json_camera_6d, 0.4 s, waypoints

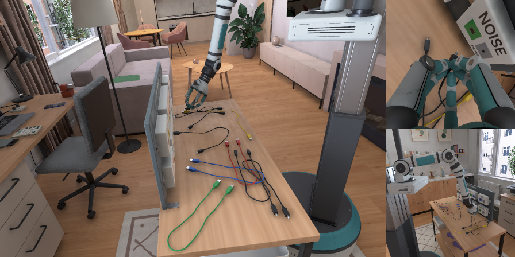R -16 -124 1276, -48 86 13, -23 -27 93, 10, tips 0 -12 146, 12 -4 145, 7 10 145, -7 13 146, -13 -5 146. Base. Camera 1410, -9 -87 -48
{"arm": {"position": [-0.016, -0.124, 1.276], "rotation": [-0.843, -0.422, -0.334, -0.233, -0.273, 0.933], "gripper": 0.010, "thumb": [0.000, -0.012, 0.146], "index": [0.012, -0.004, 0.145], "middle": [0.007, 0.010, 0.145], "ring": [-0.007, 0.013, 0.146], "little": [-0.013, -0.005, 0.146]}, "base": [0.000, 0.000, 0.000]}

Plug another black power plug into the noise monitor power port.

{"arm": {"position": [-0.030, -0.133, 1.285], "rotation": [-0.828, -0.543, -0.138, 0.043, -0.307, 0.951], "gripper": 0.006, "thumb": [0.000, -0.011, 0.146], "index": [0.011, -0.003, 0.144], "middle": [0.007, 0.009, 0.144], "ring": [-0.007, 0.010, 0.145], "little": [-0.011, -0.003, 0.144]}, "base": [0.000, 0.000, 0.000]}
